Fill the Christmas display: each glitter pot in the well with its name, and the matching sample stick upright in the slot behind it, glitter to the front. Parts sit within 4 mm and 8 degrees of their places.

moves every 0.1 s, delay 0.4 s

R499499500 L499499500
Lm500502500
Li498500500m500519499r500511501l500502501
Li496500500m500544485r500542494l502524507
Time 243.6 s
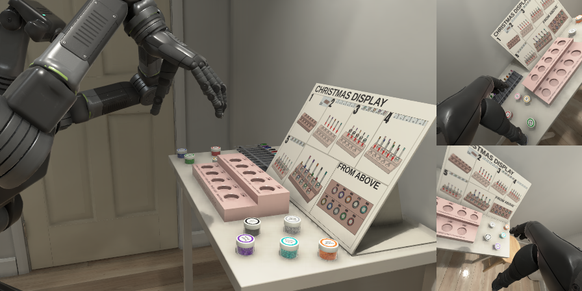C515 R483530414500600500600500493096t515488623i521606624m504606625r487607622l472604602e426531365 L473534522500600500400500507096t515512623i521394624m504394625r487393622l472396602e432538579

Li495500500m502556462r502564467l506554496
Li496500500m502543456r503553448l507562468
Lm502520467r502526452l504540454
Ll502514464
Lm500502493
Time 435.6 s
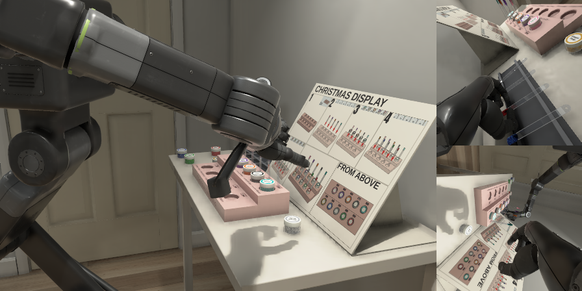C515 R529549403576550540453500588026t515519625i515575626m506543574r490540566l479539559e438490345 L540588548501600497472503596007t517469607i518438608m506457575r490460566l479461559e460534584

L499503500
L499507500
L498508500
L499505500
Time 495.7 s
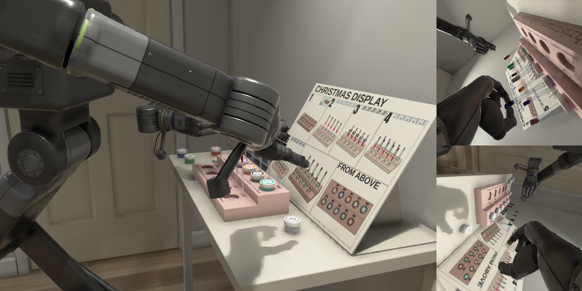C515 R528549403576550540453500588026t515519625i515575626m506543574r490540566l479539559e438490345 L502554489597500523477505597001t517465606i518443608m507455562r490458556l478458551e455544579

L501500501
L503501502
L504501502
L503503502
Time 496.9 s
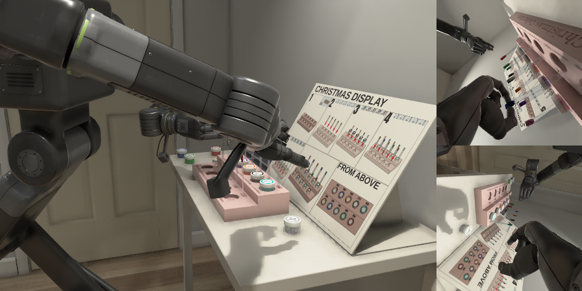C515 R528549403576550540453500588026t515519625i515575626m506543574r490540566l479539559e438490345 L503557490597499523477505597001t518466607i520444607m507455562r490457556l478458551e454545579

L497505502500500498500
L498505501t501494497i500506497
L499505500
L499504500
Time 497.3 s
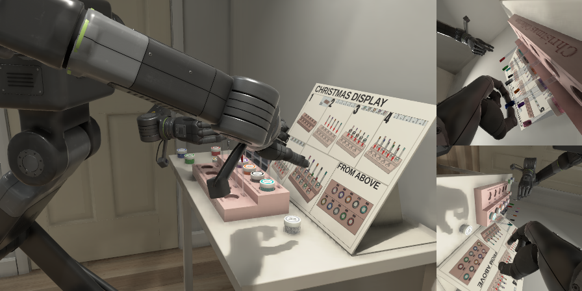C515 R528549403576550540453500588026t515519625i515575626m506543574r490540566l479539559e438490345 L502559490597496523477506597002t518466607i520444607m507455562r490457556l478458551e453546579

L499504501
hold
hold
L500499501
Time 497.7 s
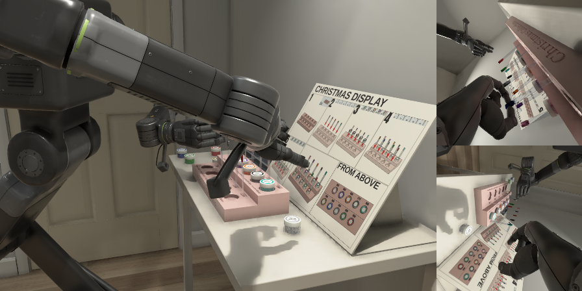C515 R528549403576550540453500588026t515519625i515575626m506543574r490540566l479539559e438490345 L502561490597495523477507597001t519465607i519444607m507455562r490457556l478458551e452547578

hold
hold
hold
hold
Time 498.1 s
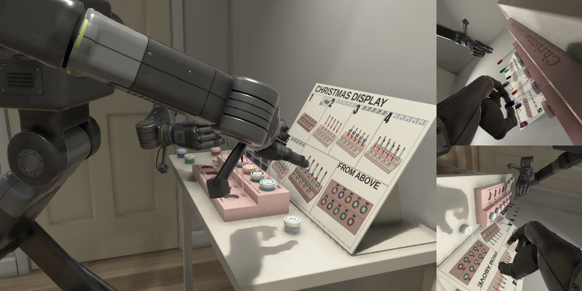C515 R528549403576550540453500588026t515519625i515575626m506543574r490540566l479539559e438490345 L501562490597495523477507597001t518465607i519444608m507455562r490457556l478458551e452547579

hold
L500500498i501505497
L501500496t500496498i500503498
Lt500499499i500501499
Lt500501500i500499500
L500499501
Lt501502500i500498500
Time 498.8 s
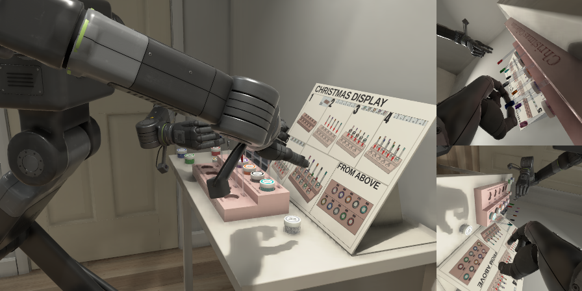C515 R528549403576550540453500588026t515519625i515575626m506543574r490540566l479539559e438490345 L501562490597495523477507597001t518465607i519444608m507455562r490457556l478458551e452547578

Lt501503501i500498500
Lt500506500i499493500m500501502r500501501l500501501
Lm500501506r500501502
Lt499503499i499495500r500502506l501502505
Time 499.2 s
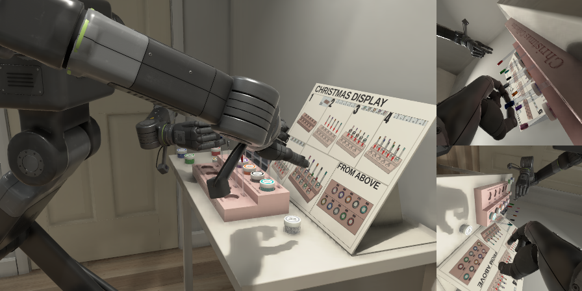C515 R528549403576550540453500588026t515519625i515575626m506543574r490540566l479539559e438490345 L502562489597495523477507597004t518467607i519442608m507455562r490457556l478458551e452547578

Lm500500506r500501504l501501504
Lm500500506r500503505l501502504
L496499500r500501505l501502503
L491498499t500498500i500501500m499501504r500500505l500501504
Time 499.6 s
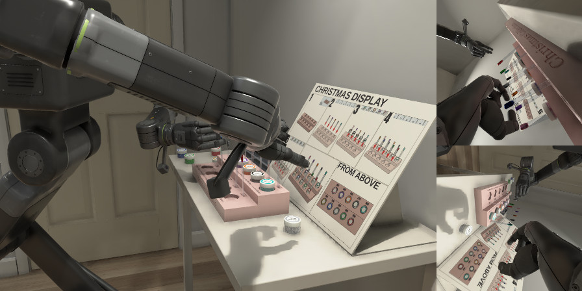C515 R528549403576550540453500588026t515519625i515575626m506543574r490540566l479539559e438490345 L502562489597495523477507597012t518472607i518435608m507456566r490458557l478459552e452547578

L484498499i500503499m500500501r500499502l500499502
L480499502i500501500m500500501r500500502l500499502
L482503511500500501500t500498499i500502499r499500500l500499500
L488508520499500502500t500499500i500500501r500500501l500500501
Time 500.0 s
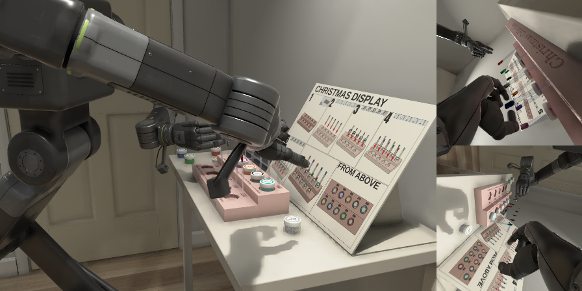C515 R528549403576550540453500588026t515519625i515575626m506543574r490540566l479539559e438490345 L500562489597495523477506597012t518472606i518434608m507456573r490460564l479462558e452548577

L496513529498500507500
L503516532497500511500
L509514532496500515500e498469527
L513511529495501517500i500500499
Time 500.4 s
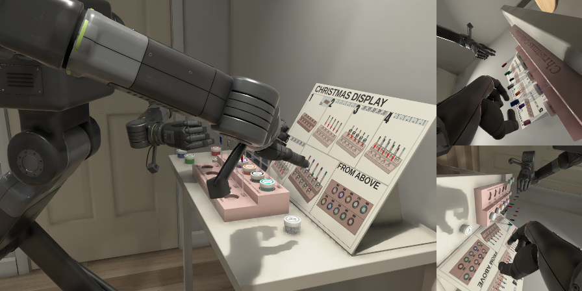C515 R528549403576550540453500588026t515519625i515575626m506543574r490540566l479539559e438490345 L494562491597496523477506597009t518470606i518436607m507456574r490460566l478461559e449549579

L516508526495501519500
L518507525495501519500
L521506524495501519500
L523505524495501519500
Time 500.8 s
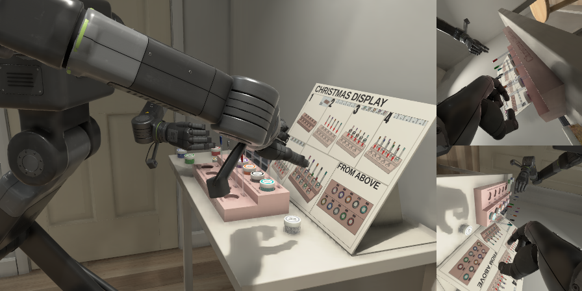C515 R528549403576550540453500588026t515519625i515575626m506543574r490540566l479539559e438490345 L495569503597514522477507597009t518470606i518436608m507456574r490460566l478461560e445539589

L525503522495501519500
L526502521495500519500
L527502520495500519500
L528501519495501519500
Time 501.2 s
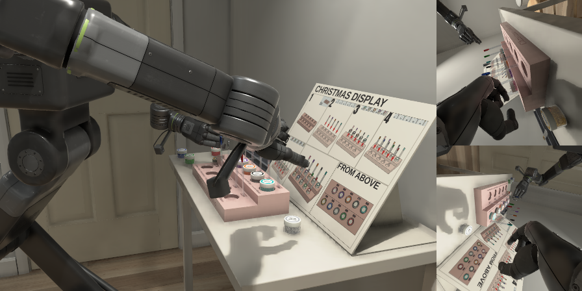C515 R528549403576550540453500588026t515519625i515575626m506543574r490540566l479539559e438490345 L503574514590540519476508597009t518470606i518436607m507456574r490460566l478461560e445525598

L528501518495501519500
L527501516495501518500
L524501513496501516500
L521500511496500514500
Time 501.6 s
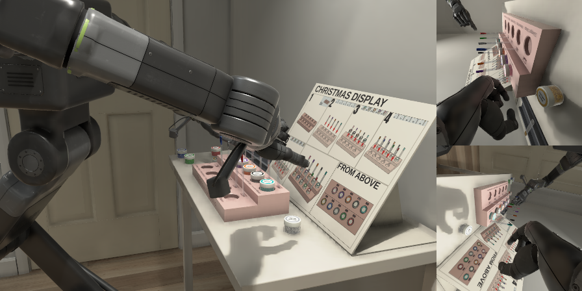C515 R528549403576550540453500588026t515519625i515575626m506543574r490540566l479539559e438490345 L515576523573566514475508596009t518470606i518436607m507456574r490460566l478461560e444510603

L519500509496500513500
L515500507497500510500
L512499505498500507500e520477491
L508501504499500506500e518478491
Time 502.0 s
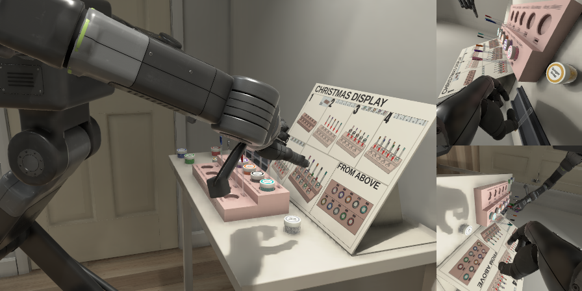C515 R529549403576550540453500588026t515519625i515575626m506543574r490540566l479539559e438490345 L524577528558581509474508596009t518470606i518436607m507456574r490460566l478461560e448505603

L507500503499501506500e516480491
L508500504499500506500e516483491
L510499506499499505500e509493494
L510500506499499505500e503506498
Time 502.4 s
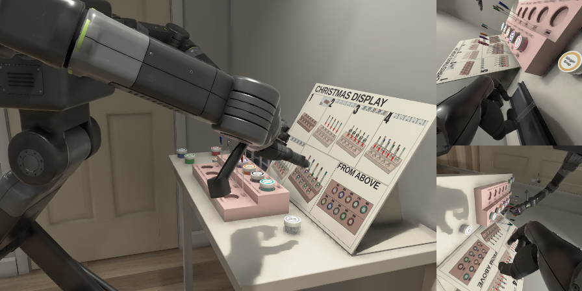C515 R529549403576550540453500588026t515519625i515575626m506543574r490540566l479539559e438490345 L530578531547588506473508596009t518470606i518436607m507456574r490460566l478461560e458494599

L513502507498500508500
L522503510497501513500
L528506510495501517500
L531508509494501519500
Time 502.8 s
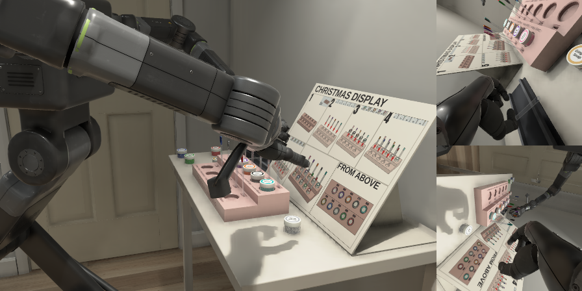C515 R529549403576550540453500588026t515519625i515575626m506543574r490540566l479539559e438490345 L534579533540592504472507596009t518470606i518436607m507456574r490460566l478461560e462492596

L527511506495501517500
L522514504496500514500
L514515502498500510500
L506512501499500505500
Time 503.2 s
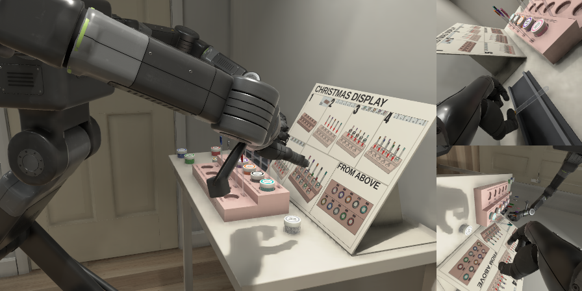C515 R529549403576550540453500588026t515519625i515575626m506543574r490540566l479539559e438490345 L544582537518598498472507596009t518470606i518436607m507456574r490460566l478461560e469501591

L502507501499500502500
hold
hold
hold
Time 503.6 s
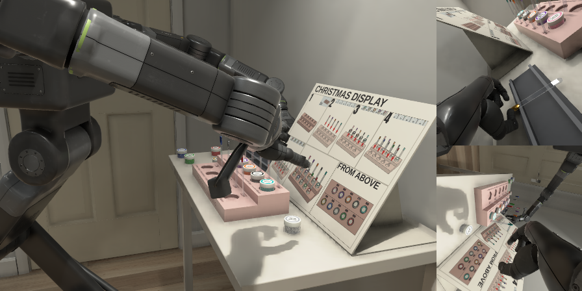C515 R529549403576550540453500588026t515519625i515575626m506543574r490540566l479539559e438490345 L550588537503600493472507596009t518470606i518436607m507456574r490460566l478461560e477508581

L499504500501500500500
L499509500501501500500
L499510500t500497499i500502499r500500499l501500499
L499505500t500499500i500501500r499500500l501500500
L499501500t500498499i500502499r500500499
